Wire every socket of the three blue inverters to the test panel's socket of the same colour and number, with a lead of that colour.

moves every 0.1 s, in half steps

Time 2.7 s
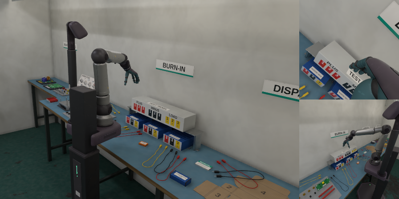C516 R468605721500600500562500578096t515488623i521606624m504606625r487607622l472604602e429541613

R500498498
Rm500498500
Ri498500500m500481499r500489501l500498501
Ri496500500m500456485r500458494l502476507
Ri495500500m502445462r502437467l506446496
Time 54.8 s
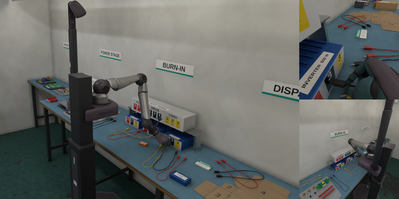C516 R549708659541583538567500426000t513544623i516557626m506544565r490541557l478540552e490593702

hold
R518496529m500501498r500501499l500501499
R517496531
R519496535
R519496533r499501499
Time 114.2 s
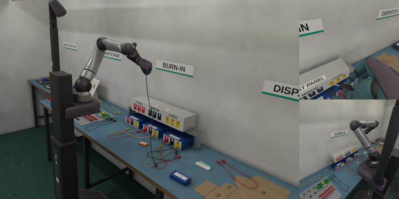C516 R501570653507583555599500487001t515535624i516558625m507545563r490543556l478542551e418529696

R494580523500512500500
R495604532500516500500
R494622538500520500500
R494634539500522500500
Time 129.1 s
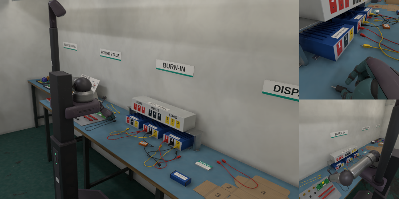C516 R426706773537582544577500436004t516532623i516560624m506543573r490540565l479539559e338605718

R516544515t499495501i498506501m500500501r500500501l500500501
R507536507i499506502l500500501
R504522501t499493502
R500510498
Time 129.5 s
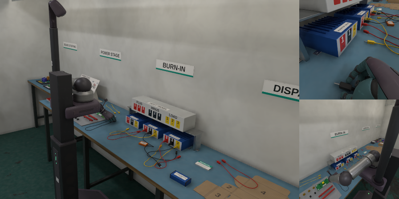C516 R428712774536582544577500436011t515528624i515565626m506543574r490540566l479539560e342611720

hold
hold
R500498498t500505500i500495500
R500496498
R500494498i500494500
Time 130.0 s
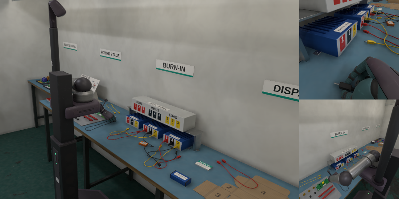C516 R428711774536582544577500437005t515532624i516561626m506543574r490540566l479539560e342611720

Rt500503501i501494500
Rt500503501i501494500
R500496498t499500500i500497499
R500484498t501507497i501492497m500500499r500500499l500500499
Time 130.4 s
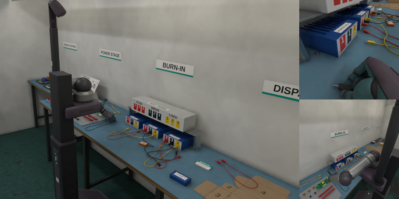C516 R428711774536582544577500437003t515532625i516558626m506543574r490540566l479539560e342611720

R500470498t501514495i502487495m500500497r500500497l501500497
R500456498t502518493i503484493
R500452498t502517494m500500497r500500497l501501497
R500464498t502517494i503483493m500500497r500500497l501500497
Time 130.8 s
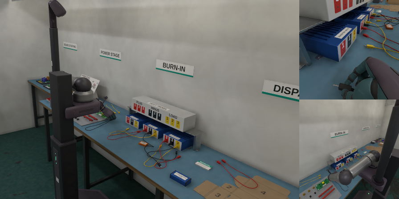C516 R428704774536582544577500437001t515534624i516557625m506544571r490540562l479540556e341606720

Rm500500497l500500498
R501492496m500500497r500500497l500500498
hold
Rm500500497r500501497l500501498
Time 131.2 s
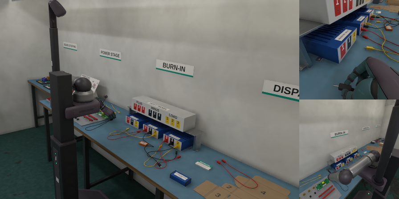C516 R428703774536582544577500437001t515534624i517557625m506544567r490540559l479540554e340604720

hold
R506490491i502483494m500500497r500501498l500501498
R516476478500504500500
R533458461500506502500t503517494m500501498r499501498l500501499
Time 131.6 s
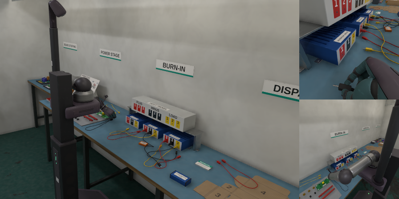C516 R429701772537582544577500436001t515534624i517557626m506544564r490541557l479541552e340603720

R550446441500510502500
R567450422498514502500
R580466408498516502500
R585490400498518502500
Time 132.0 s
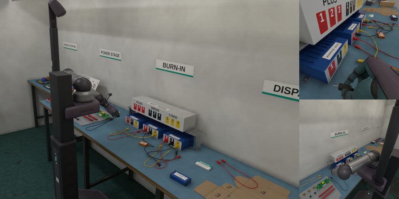C516 R440694760539583540572500430001t516534624i517557626m506545563r490542556l478541551e342595721

R587514399497518504500
R586532407497518504500
R582544418498516502500
R574550445498512502500
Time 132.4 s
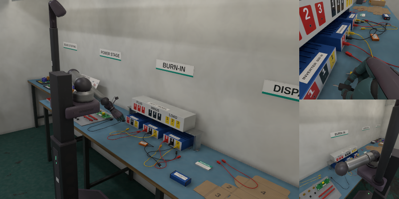C516 R455699745541584535564501424001t516534624i517557626m506545563r490542556l478541551e351596727

R562550480498508500500
R549542508
R539528523500502500500
R527514521
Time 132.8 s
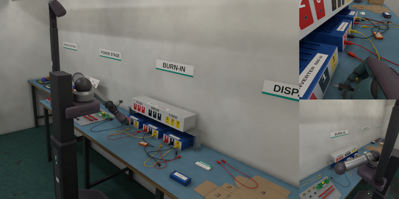C516 R463706746542584533562500422001t516534624i517557626m506545563r490542556l478541551e359604730

hold
hold
hold
hold
R504498501502498498500
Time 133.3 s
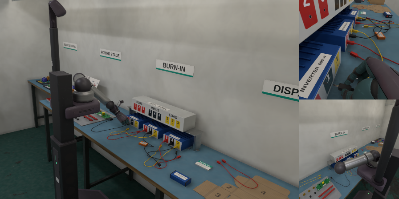C516 R464706747542585533562500422001t516534624i517557626m506545563r490542556l478541551e361605731

R508496503
R509496506502498498500
R509496506
R509498506
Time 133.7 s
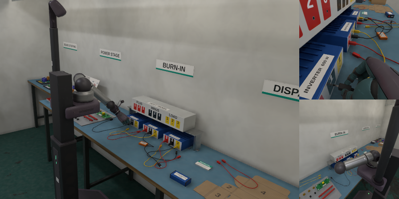C516 R465706748542584535563500422001t516534624i517557626m506545563r490542556l478541551e362605731

R509498506
R509498506
R507498505
R507498505t504516495r500501500
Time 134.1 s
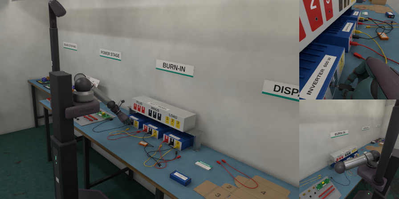C516 R467706749542584534563500422001t515535624i516557626m506545563r490542556l478541551e363606732

R507500507
hold
hold
hold
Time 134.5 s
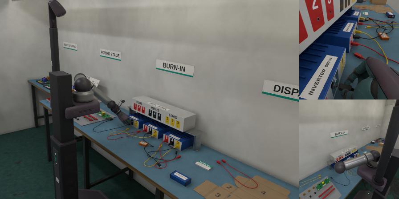C516 R467706750542584535563500422001t515535624i516557626m506545563r490543556l478541551e364606732

R504500503t506525490i505475488
R504498503t506532485i506468482
R505498505502502498500t507533484
R505498507502504498500t507534484i507467482
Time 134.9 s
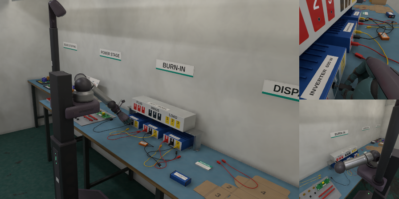C516 R468706750543584534563500422000t515535624i516556626m506545563r490543556l478541551e364606732

R507498509
R508498511500506500500
R510498514500506500500e521496507
R512500516500506500500e521498507
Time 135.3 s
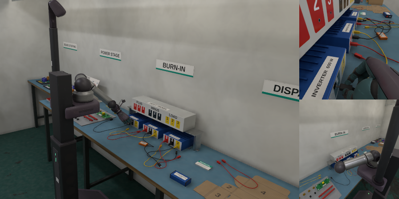C516 R468706751544584532560500420000t513536624i516557626m506545563r490543556l478541551e365606732

R512500516502506500500e515500505
R511500518e515504505
R511500518502502500500e508504501
Rt512531485e508504501
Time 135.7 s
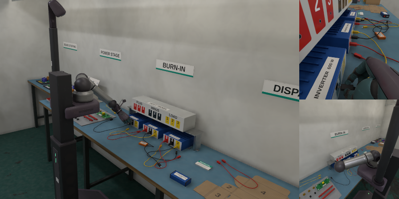C516 R468706751545584531557500418000t511537623i516558626m506545563r490543556l478541551e367605733

Rt508531485i507465480
hold
hold
hold
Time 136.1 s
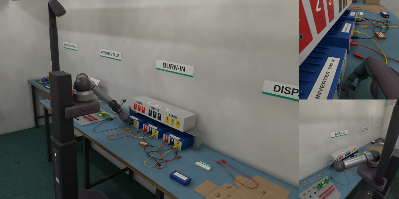C516 R469706752545584531557500418000t508538623i516558626m506545563r490543556l478541551e367606733

hold
R501502506t506516494i503481492
R498502502t501500500i500499500
R496502499t500498500i500502500
R494502497t500496500i500503499
